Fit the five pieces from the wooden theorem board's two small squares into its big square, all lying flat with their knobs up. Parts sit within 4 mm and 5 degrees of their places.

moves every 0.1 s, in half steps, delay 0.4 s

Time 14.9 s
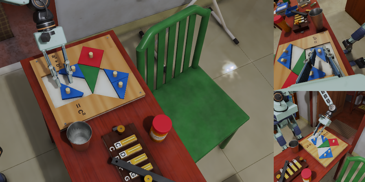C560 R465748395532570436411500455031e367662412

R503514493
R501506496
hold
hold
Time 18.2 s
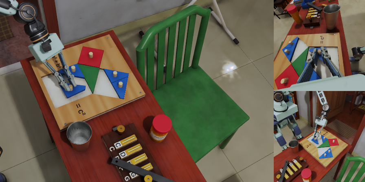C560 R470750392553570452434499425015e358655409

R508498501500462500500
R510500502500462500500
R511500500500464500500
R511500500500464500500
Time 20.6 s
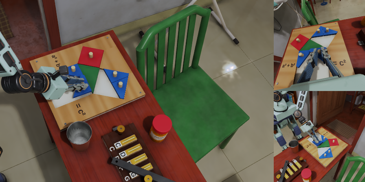C560 R480751393556570545563500422015e396633394

hold
hold
hold
hold
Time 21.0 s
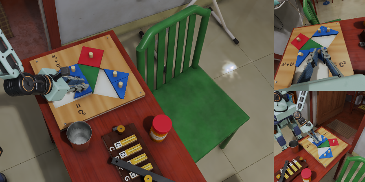C560 R480751393554570546565500424015e397634394

R498504499499502502500
R497506497499504502500
R496510499
R498512499
R504512500
R509510499
R509506499
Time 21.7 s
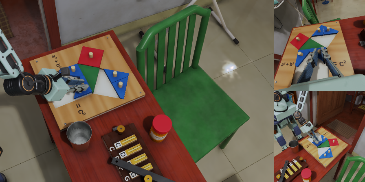C560 R480752393555571545564500423015e397635395

R504504500
R503502499498502499500
hold
hold
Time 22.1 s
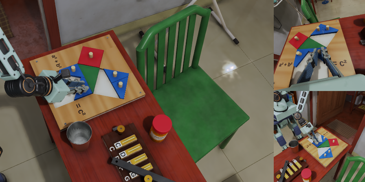C560 R481755393554571545564500423015e399637395

R503502499500500500516
hold
hold
hold
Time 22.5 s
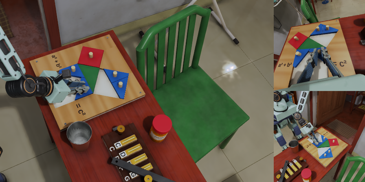C560 R481755393554571545564500423015e399637396

hold
hold
R495490496
R490478492
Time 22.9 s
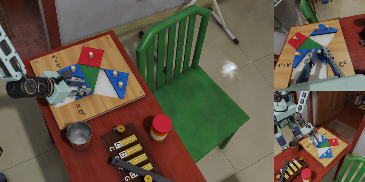C560 R481755392554571545564500423031e399637396

R489468491500504500500
R491466494499508502500
R499472502499512504500
R511482511497516503500
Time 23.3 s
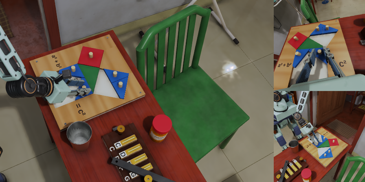C560 R481754392555571545564500423031e398635394

R523484522497524503500
R531482530497532503500
R537484537497536501500
R542488541499538502500
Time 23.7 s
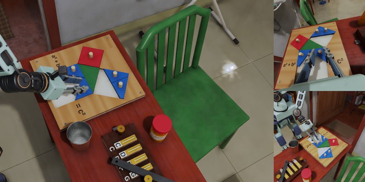C560 R480747391556572540558500419031e392627391

R543492543500538500500
R544494541500538496500
R541500542500538494500
R540506540500536494500
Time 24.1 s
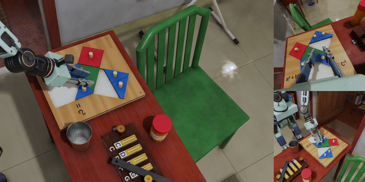C560 R487744398563574525537499407031e386625390

R537508532501532492500
R530510523501528492500
R523512518501522492500
R520514510500514494500
